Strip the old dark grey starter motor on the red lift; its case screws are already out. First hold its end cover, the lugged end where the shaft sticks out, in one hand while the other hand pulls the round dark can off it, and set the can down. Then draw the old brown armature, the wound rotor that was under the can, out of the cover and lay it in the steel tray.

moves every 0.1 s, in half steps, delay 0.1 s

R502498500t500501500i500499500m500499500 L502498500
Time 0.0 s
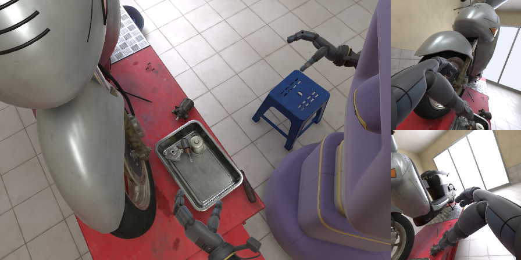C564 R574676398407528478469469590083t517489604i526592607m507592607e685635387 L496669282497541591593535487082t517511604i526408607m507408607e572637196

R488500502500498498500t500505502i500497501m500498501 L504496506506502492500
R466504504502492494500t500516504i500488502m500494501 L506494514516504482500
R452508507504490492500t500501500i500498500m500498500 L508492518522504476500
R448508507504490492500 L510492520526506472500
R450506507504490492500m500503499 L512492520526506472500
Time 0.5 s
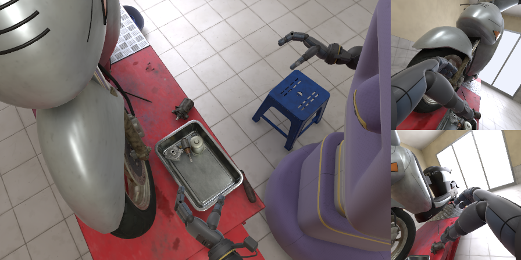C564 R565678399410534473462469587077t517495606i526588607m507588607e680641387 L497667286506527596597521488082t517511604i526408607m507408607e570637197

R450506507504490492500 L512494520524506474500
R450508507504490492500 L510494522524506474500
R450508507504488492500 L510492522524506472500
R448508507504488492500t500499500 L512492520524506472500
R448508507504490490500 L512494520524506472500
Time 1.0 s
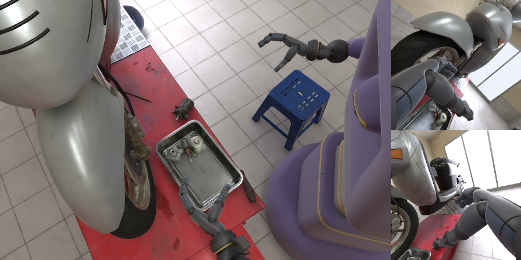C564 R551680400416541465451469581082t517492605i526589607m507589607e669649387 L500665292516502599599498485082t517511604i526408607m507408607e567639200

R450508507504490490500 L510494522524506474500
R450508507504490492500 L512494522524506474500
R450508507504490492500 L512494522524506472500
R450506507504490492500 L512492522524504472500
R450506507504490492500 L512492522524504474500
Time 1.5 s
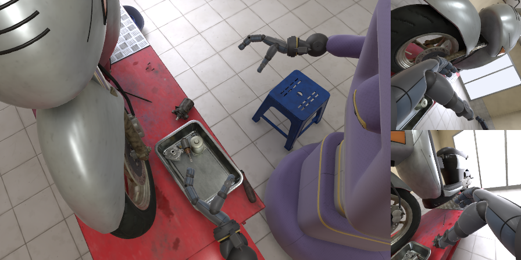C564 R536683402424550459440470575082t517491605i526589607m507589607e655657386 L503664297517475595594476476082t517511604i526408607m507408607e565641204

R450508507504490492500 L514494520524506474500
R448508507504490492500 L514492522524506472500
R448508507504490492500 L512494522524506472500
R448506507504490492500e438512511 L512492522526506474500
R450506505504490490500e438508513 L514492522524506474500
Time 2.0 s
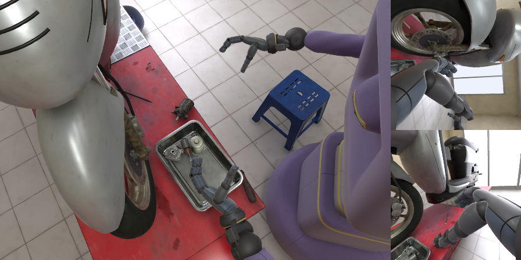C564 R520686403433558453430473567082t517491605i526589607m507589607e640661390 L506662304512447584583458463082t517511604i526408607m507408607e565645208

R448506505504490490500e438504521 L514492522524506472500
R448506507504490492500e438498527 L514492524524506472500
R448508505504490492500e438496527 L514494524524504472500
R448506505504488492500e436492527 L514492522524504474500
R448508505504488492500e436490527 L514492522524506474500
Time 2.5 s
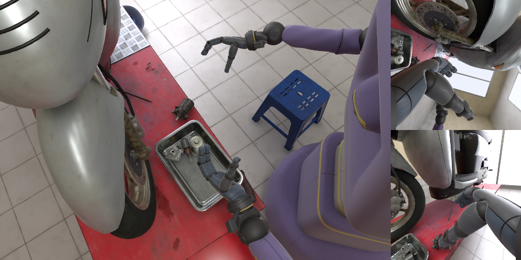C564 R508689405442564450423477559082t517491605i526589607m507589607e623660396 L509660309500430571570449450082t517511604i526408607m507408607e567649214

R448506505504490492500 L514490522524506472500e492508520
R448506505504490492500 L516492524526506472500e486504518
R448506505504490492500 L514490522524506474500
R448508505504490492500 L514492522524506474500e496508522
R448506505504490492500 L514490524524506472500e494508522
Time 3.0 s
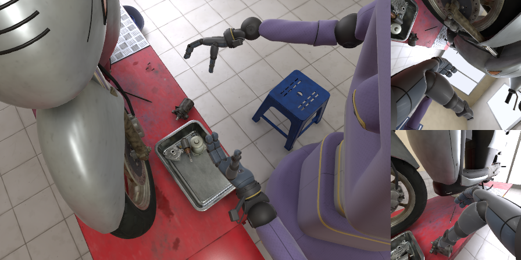C564 R492692406454571447415481549082t517491605i526589607m507589607e606656402 L512658315482417552550446432082t517511604i526408607m507408607e566651218

R462502503504492494500 L510492518518504480500e494506516
L506496506508502492500
hold
hold
hold
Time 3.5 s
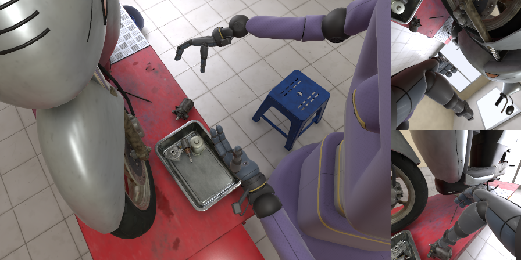C564 R488693407456572446413483547082t517491605i526589607m507589607e599653403 L513657317477415548546447429082t517511604i526408607m507408607e565652220

hold
hold
R502494498 L502496500
L502494500
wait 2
R502496500
R502500500 L502502498
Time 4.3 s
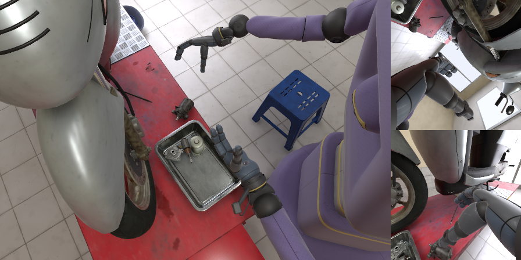C564 R488693407456572446413483547082t517491605i526589607m507589607e599653403 L513657317477415548546447429082t517511604i526408607m507408607e565652220

R502512500e496512502 L502512498e496512502
R502526498e496530502 L502526500e494528500
R502540500500500498500e498544504 L500538500500500498500e492540500
R502546500e496548504 L500544500e492544500
R502550500e496548504 L502550500e490546502
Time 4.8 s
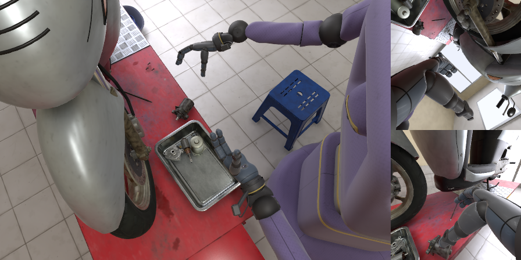C564 R489704407457573446413484547082t517491605i526589607m507589607e599662404 L513667317476416548545447429082t517511604i526408607m507408607e564659220

R502544500500500500500e498548504 L502544500e490544500
R502538500e498548506 L500540500e492544498
R502538500e498546506 L500540498e492544498
R502538500e498546506 L502538498e492542498
R502536500e498546504 L502536500e492542498
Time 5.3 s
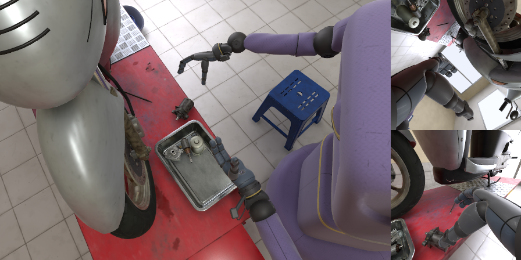C564 R489715407457573446413484547082t517491605i526589607m507589607e600675405 L513678317476415548545447429082t517511604i526408607m507408607e562672219

R502536500e498546504 L502536500e490542498
R502538498e498546506 L502538500e490542498
R500534500e498544506 L500536500e492542498
R500534500e498544506 L502536498e492542498
R502534500e498544506 L502536498e492542496
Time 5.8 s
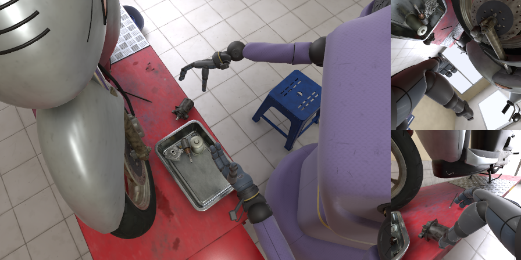C564 R489726407457573446413484547082t517491605i526589607m507589607e600687407 L513689317476416548546447429082t517511604i526408607m507408607e561683218

R502532500e500544508 L502534500e490542498
R500530500e498544508 L502534500e490542498
R500526500500500502500e498544508 L502528500e490540496
R500516500e500536508 L500518498500500502500e490532494
R500502498e498518508 L502504498e494516498
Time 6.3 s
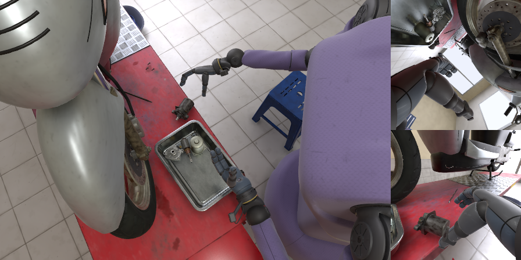C564 R489734407457572446413483547082t517491605i526589607m507589607e601699409 L513698317476415548546447429082t517511604i526408607m507408607e558694217

Le496504502
hold
R502502500500500500500
L500500500
E500499
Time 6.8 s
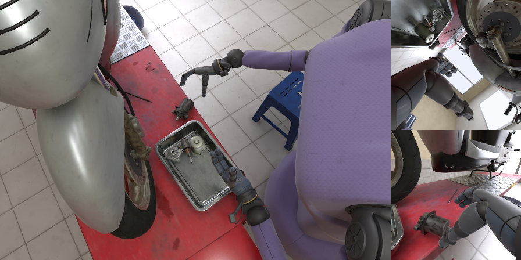C564 R488734407457572446413483547082t517491605i526589607m507589607e602699410 L513698317477415548546447429082t517511604i526408607m507408607e558694217

E496486
E490460
E484433
E481422
E484434
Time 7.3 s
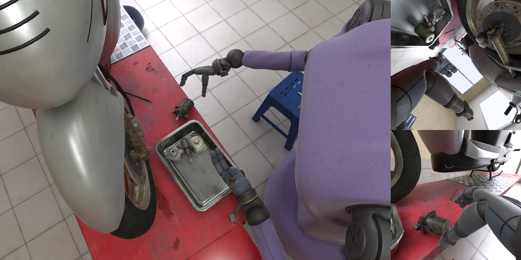C564 R488734407457572446413483547082t517491605i526589607m507589607e602699410 L513698317477415548546447429082t517511604i526408607m507408607e558694217

hold
hold
hold
hold
hold
hold
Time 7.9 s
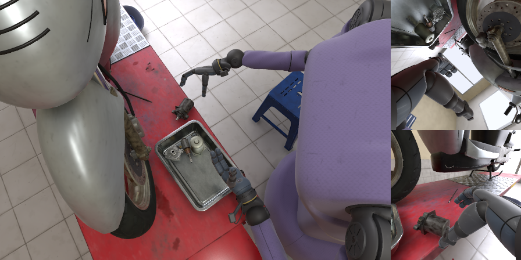C564 R488734407457572446413483547082t517491605i526589607m507589607e602699410 L513698317477415548546447429082t517511604i526408607m507408607e558694217

hold
R488520479500502500500t500505501i500496500m500496500
R474546462500506500500
R467554455500506500500t500506501i500496500m500496500
R470548459500506500500t500504500i500496500m500496500
R477538468t500503500i500496500m500496500
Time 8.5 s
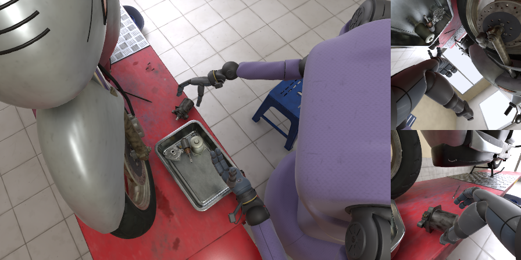C564 R481746397454572448415483551070t517498606i526584607m507584607e594702401 L513698317477415548546447429082t517511604i526408607m507408607e558694217

R486526479t500503500i500495500m500495500
R491510491t500503500i500495500m500495500
Rt500503500i500495500m500495500
Rt500503500i500495500m500495500
Rt500503500i500495500m500495500
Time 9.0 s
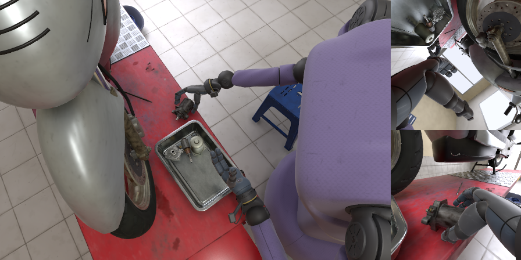C564 R479748396454572448416483551059t517502606i526577607m507577607e591702400 L513698317477415548546447429082t517511604i526408607m507408607e558694217

Ri500495500m500495500
Rt500503500i500495500m500495500
Ri500495500m500495500
Rt500503500i500495500m500495500
Rt500503500i500495500m500495500
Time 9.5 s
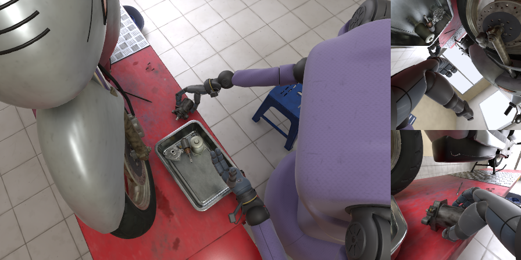C564 R479748396454572448416483551049t517506606i526570607m507570607e591702400 L513698317477415548546447429082t517511604i526408607m507408607e558694217

Ri500495500m500495500
Rt500500499i500501500m500495500
Rt500498500i500501500m500498500
Rt501516499i500489497m500494498
Rt502533494i500477492m500487496
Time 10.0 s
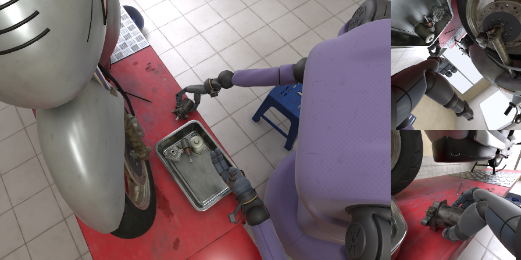C564 R479748396454572448416483551046t517506606i526568607m507568607e591702400 L513698317477415548546447429082t517511604i526408607m507408607e558694217

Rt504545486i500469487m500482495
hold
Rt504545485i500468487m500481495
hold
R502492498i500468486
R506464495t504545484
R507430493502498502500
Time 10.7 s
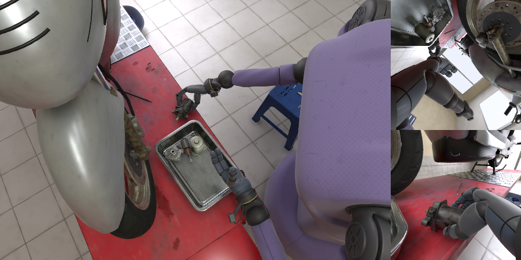C564 R480748395455573448415483551042t516508606i526566606m507566606e592702398 L513698317477415548546447429082t517511604i526408607m507408607e558694217

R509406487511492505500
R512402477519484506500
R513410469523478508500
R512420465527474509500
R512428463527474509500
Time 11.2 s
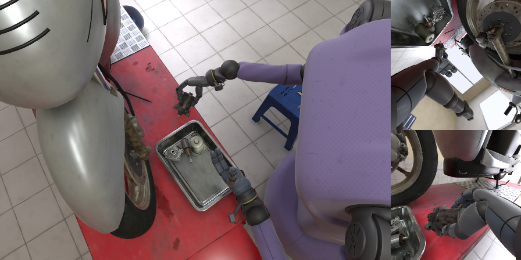C564 R483724389458579455410471533040t521509606i526565606m507565606e597703399 L513698317477415548546447429082t517511604i526408607m507408607e558694217

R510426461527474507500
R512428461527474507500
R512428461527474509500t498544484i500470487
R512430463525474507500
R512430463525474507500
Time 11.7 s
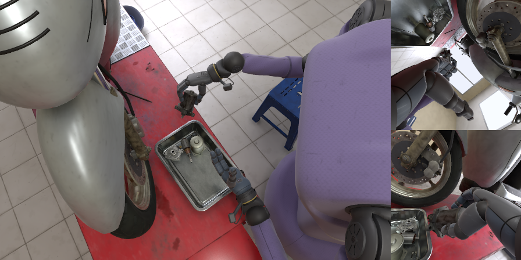C564 R486708379462586465408461505040t521509606i526565606m507565606e595700406 L513698317477415548546447429082t517511604i526408607m507408607e558694217

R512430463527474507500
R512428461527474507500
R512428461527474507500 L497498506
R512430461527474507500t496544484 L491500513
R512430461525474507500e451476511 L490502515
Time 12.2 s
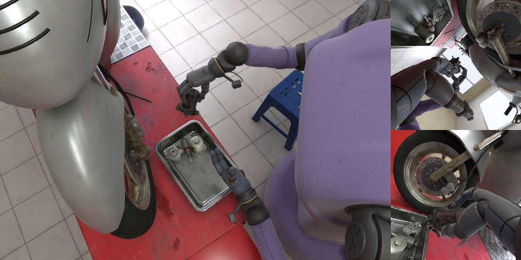C564 R489689368463591481415458469040t521509606i526565606m507565606e584694413 L512698318477415548546447429082t517511604i526408607m507408607e558695218

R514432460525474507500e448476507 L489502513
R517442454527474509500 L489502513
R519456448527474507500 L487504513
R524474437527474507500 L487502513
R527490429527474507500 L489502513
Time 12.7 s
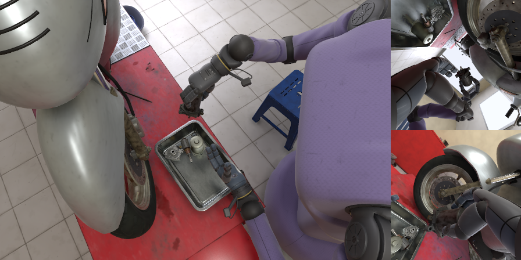C564 R493677357460591493427463442040t519509606i526565606m507565606e571688413 L509700321477415548546447429082t517511604i526408607m507408607e555696222

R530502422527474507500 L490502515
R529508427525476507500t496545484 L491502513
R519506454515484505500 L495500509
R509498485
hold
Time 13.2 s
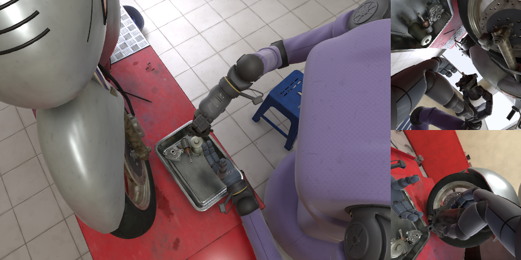C564 R499679341455589503442473423040t518509606i526565606m507565607e566688408 L506701324477415548546447429082t517511604i526408607m507408607e554697225

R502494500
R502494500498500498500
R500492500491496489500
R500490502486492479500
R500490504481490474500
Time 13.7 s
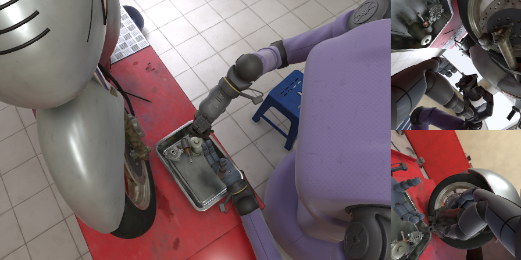C564 R499679341461592498442473423041t518509606i526565607m507565607e564687408 L506701324477415548546447429082t517511604i526408607m507408607e554697225

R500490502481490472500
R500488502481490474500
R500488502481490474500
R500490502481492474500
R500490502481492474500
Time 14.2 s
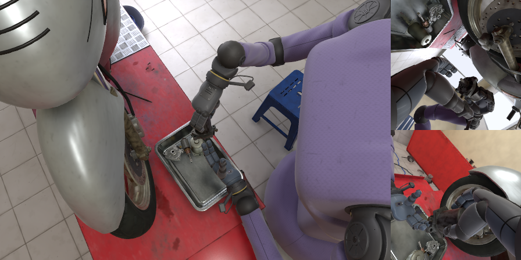C564 R499678341487597479442475422041t517509606i526565607m507565607e562685408 L506701324477415548546447429082t517511604i526408607m507408607e554697225

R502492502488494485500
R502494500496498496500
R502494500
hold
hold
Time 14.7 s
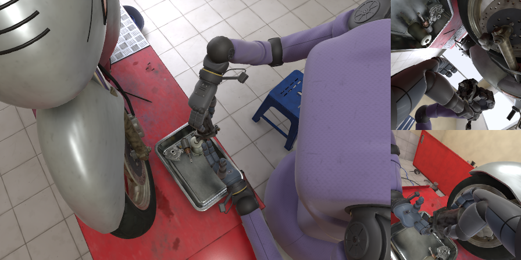C564 R499677341497596471442475422041t516509606i526565607m507565607e561684408 L506701324477415548546447429082t517511604i526408607m507408607e554697225

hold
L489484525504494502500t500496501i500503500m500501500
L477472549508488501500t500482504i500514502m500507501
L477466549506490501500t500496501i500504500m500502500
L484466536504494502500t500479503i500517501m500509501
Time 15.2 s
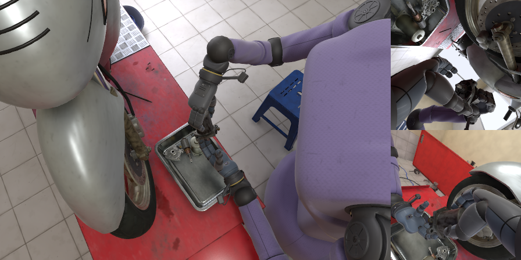C564 R499677341496596471442475422041t516509606i526565607m507565607e561684408 L503697332475413543550450429071t517501607i526414607m507414607e554700234

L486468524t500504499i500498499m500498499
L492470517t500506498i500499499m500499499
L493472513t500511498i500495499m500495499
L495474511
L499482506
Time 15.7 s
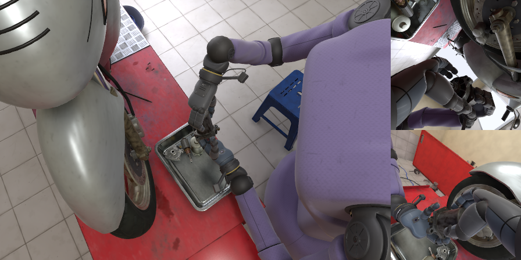C564 R499677341496596471442475422041t516509606i526565607m507565607e561684408 L500689337474413542551451429076t517506606i526414607m507414607e553701238

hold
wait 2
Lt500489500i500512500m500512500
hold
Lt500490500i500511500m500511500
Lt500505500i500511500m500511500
